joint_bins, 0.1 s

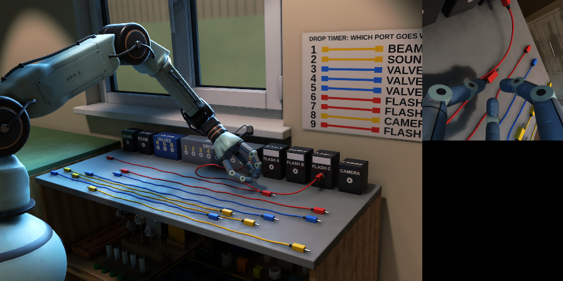R joints 2 55 73 119 -60 9, 580 -214 54, -1 -76 -65, -87 -31 37, 24, tips 0 -20 146, 17 10 146, -18 10 147. Torso joints 236. Base. Camera -403 -844 484, 76 60 -27, 61 -79 -6

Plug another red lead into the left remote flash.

129 128 128 127 129 128 44 128 128 128 128 128 128 128 128 128 128 128 128 128
